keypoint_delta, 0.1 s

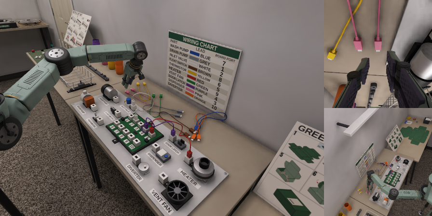R -187 513 998, -35 88 31, -66 0 -75, 30. Base. Camera 1450, 2 57 82, 100 -3 0

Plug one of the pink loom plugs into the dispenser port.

R499502499
